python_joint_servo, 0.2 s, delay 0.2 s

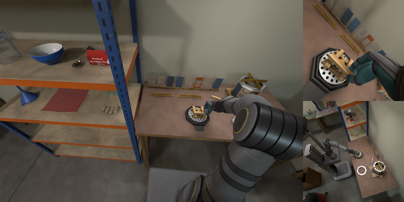R joints 24 16 2 116 46 18 -64, 494 -125 84, 0 -1 -100, 100 1 0, 11, tips 13 26 104, 17 49 105, 4 50 105. Torso joints 516. Base. Camera 19 165 668, 68 6 -73, 9 -100 0
arm.servo_j([0.420, 0.284, 0.027, 2.033, 0.803, 0.317, -1.114])
arm.gripper.move(0.011)
arm.move_thumb(0.013, 0.026, 0.104)
arm.move_index(0.017, 0.049, 0.105)
arm.move_middle(0.004, 0.050, 0.105)
torso.move(0.516)
base.move(0.000, 0.000, 0.000)

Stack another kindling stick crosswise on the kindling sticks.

arm.servo_j([0.450, 0.306, 0.058, 2.036, 0.846, 0.299, -1.172])
arm.gripper.move(0.000)
arm.move_thumb(0.013, 0.030, 0.103)
arm.move_index(0.017, 0.046, 0.104)
arm.move_middle(0.004, 0.048, 0.104)
